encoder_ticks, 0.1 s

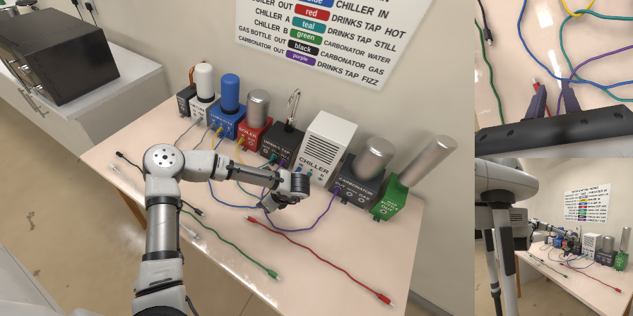R joints -51 101 104 111 -80 -93 -145, 718 76 88, 5 42 -91, 100 -8 2, 28. Torso joints 673. Base. Camera 305 -69 829, 55 35 -76, 57 -82 3
1468,3194,3232,3306,1142,993,400,28,673,0,0,2048

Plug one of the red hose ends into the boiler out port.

1447,3178,3242,3340,1120,969,282,28,672,0,0,2048
